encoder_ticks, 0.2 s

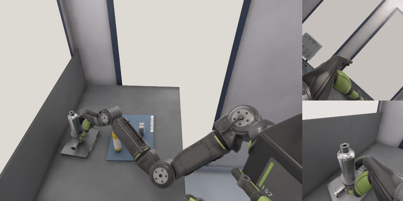R joints 51 8 64 83 -27 -61 31, 513 -655 76, 62 -3 -78, -4 -100 1, 51, tips 14 13 124, 24 79 125, 6 78 125, -10 40 61, -21 40 55. L joints 75 21 -29 141 38 -81 125, 353 -22 503, 17 -98 -2, -96 -16 -23, 96, tips 15 12 123, 21 -106 124, 4 -106 125, -13 -107 122, -28 -104 102. Torso joints 461. Base. Camera 527 105 851, -33 -68 -65, -90 44 0
2632,2136,2775,2996,1744,1349,2397,51,14,13,124,24,79,125,6,78,125,-10,40,61,-21,40,55,2898,2282,1717,3650,2485,1121,3466,96,15,12,123,21,-106,124,4,-106,125,-13,-107,122,-28,-104,102,461,0,0,2048

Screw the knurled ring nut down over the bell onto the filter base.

2687,2067,2772,2953,1409,1433,2729,36,17,31,122,23,70,124,6,69,123,-10,41,58,-21,40,53,2899,2280,1715,3649,2484,1121,3466,96,15,12,123,21,-106,124,4,-106,125,-13,-107,122,-28,-104,102,461,0,0,2048
